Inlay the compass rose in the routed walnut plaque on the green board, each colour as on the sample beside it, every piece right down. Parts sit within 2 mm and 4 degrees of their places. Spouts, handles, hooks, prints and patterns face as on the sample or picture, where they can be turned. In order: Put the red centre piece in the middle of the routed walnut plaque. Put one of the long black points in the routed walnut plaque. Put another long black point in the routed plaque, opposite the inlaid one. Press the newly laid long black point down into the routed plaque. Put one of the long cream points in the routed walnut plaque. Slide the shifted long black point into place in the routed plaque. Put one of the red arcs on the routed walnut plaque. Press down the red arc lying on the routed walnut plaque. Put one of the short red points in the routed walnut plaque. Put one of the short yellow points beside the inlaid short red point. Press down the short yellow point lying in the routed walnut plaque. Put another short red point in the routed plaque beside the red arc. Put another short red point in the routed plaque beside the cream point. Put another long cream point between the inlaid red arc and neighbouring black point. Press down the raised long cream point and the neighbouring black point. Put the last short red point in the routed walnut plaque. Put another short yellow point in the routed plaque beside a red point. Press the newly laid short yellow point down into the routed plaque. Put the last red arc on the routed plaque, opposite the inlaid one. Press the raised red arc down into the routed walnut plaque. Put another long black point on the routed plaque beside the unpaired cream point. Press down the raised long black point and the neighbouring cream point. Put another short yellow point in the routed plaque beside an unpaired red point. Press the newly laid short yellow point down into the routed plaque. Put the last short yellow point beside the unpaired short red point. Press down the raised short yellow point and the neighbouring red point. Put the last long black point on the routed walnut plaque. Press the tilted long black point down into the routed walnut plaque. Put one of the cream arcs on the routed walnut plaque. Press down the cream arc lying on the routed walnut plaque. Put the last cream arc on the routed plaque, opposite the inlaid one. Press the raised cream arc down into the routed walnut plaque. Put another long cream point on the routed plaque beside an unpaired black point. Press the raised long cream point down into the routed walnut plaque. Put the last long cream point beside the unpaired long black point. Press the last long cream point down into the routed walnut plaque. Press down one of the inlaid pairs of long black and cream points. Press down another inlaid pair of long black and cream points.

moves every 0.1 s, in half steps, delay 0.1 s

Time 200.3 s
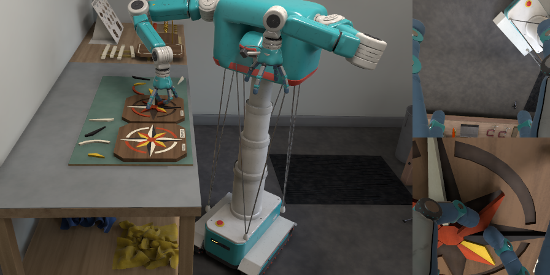C530 R460690650499600500576500435011t500488612i585500617m500513611r414500617e430610710 L553626559500600500418500558126t500573623i573500623m500427623r427500623e623590544

R500498500504502502500
R501500498507502504500
R503502499505502503500
R502504501
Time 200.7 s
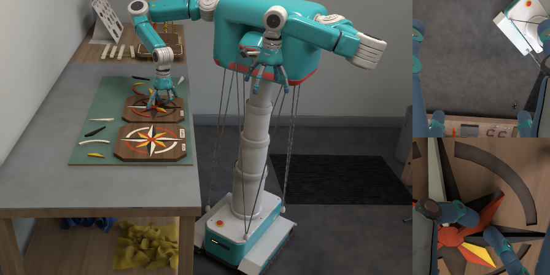C530 R460691650498600503575504434011t500488612i585500617m500513611r414500617e430610708 L553626559500600500418500558126t500573623i573500623m500427623r427500623e623590544

R501504503
R500502500
hold
R499498497
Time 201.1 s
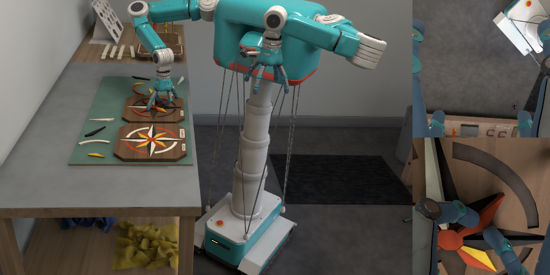C530 R460692650498600504575504433011t500488612i585500617m500513611r414500617e430611707 L554626559500600500418500558126t500573623i573500623m500427623r427500623e623590544

hold
R500498500
R502500501499500502500
R501502503
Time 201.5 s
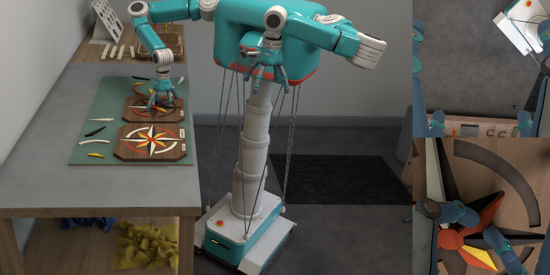C530 R459692649498600504575504433011t500488612i585500617m500513611r414500617e430611707 L554626559500600500418500558126t500573623i573500623m500427623r427500623e623590544

R501500503499500502500
hold
hold
hold
R500498500m500496498
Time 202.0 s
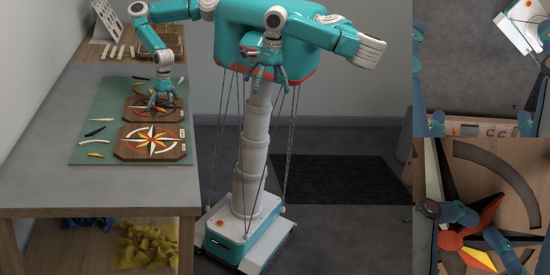C530 R459692649497600503574505433011t500488612i585500617m500513611r414500617e430612707 L554626559500600500418500558126t500573623i573500623m500427623r427500623e623590544

Rt500501499m500499499
Rt500499500m500501500
Rt500497500m500502500
hold
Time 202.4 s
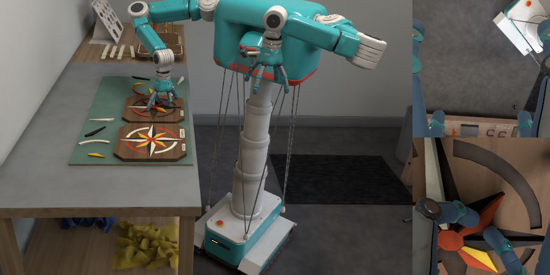C530 R459692649497600503574505433011t500488612i585500617m500513611r414500617e430612707 L554626559500600500418500558126t500573623i573500623m500427623r427500623e623590544

hold
R502496501
R501488503
R501478503t500498500m500502500
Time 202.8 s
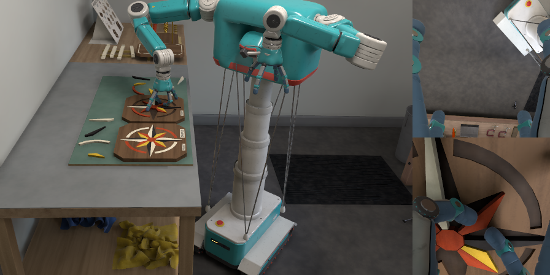C530 R459692649497600503574505433016t500485612i585500617m500514612r414500617e430612707 L554626559500600500418500558126t500573623i573500623m500427623r427500623e623590544

R496470507i505500497r495500496
R491470518500502500500i507500495r492500494
R483480534498506499500i509500494r492500493
R473492549498508499500i507500495r493500495
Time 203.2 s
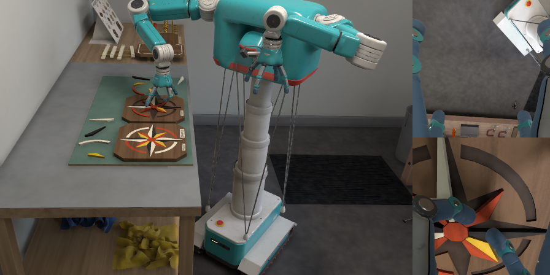C530 R458687651497600503574505433019t500483612i588500615m500516612r411500614e430608710 L554626559500600500418500558126t500573623i573500623m500427623r427500623e623590544

R465498565498508499500i505500496
R460498576498510499500r497500498
R457498581498512499500t500501499i501500499
R457498581500512500500i502500498
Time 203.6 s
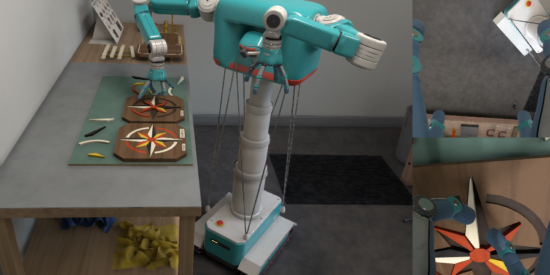C530 R451686664497600502569503428020t500483612i595500610m500516612r404500609e432600725 L553626559500600500418500558126t500573623i573500623m500427623r427500623e623590544

R457498581500512500500i503500497
R457498581498512499500
R457498581498512499500
R457496581498512499500i502500498
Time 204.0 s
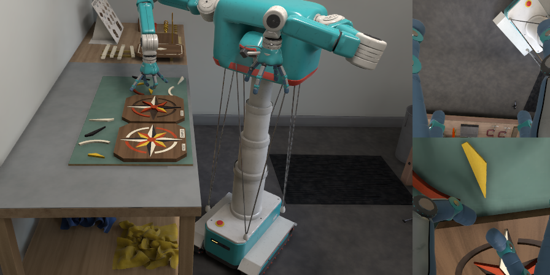C530 R441687682498600501563502422019t500484611i594500610m500516612r404500609e438588738 L553626559500600500418500558126t500573623i573500623m500427623r427500623e623590544

R455496580498512499500
R456498579500512500500
R462504572500510500500
R468510560499508502500
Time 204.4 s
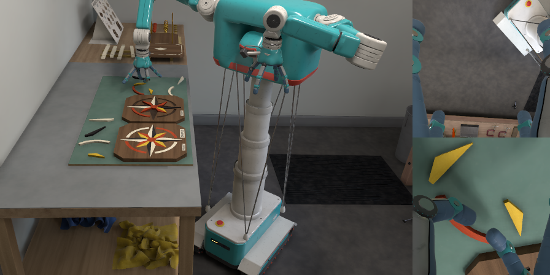C530 R431686700499600500555501417019t500484611i594500611m500516612r404500609e444578746 L554626559500600500418500558126t500573623i573500623m500427623r427500623e623590544

R475516546499506502500
R483520534500504500500
R492520521
R497518510500502500500
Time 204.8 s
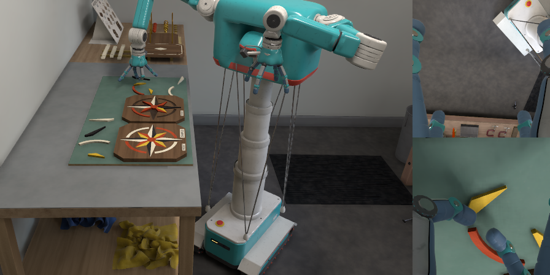C530 R425690711498600500551501414019t500484611i594500611m500516612r404500609e445577747 L554626559499600500418500558126t500573623i573500623m500427623r427500623e623590544

hold
R499500502
hold
hold
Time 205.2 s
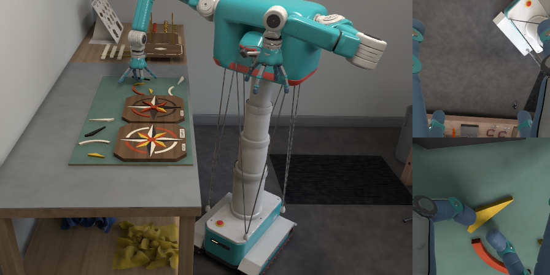C530 R424693712498600500550501414019t500484611i594500611m500516612r404500609e445579747 L554626559500600500418500558126t500573623i573500623m500427623r427500623e623590544

R500506500
R500514500
R502514501
R502512501
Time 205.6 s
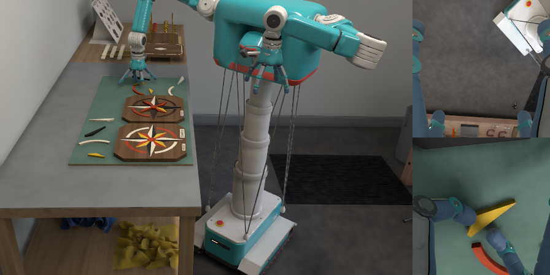C530 R424695712499600500550500414019t500484611i594500611m500516612r404500609e444580746 L554626559500600500418500558126t500573623i573500623m500427623r427500623e623590544

hold
hold
hold
Rt500504500m500494499
hold
